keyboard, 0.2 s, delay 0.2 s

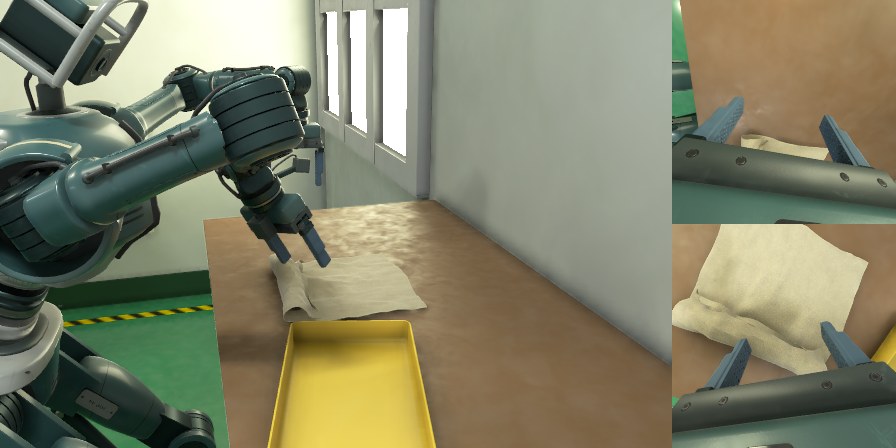R -65 387 1005, 42 88 22, 72 -18 -67, 88. L -98 334 1318, -3 100 -2, 98 3 21, 96. Base. Camera 1266, -1 31 95, 100 2 0

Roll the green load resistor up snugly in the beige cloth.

R> a8 f6 w10 i8 e9 l8 L> w1 z14
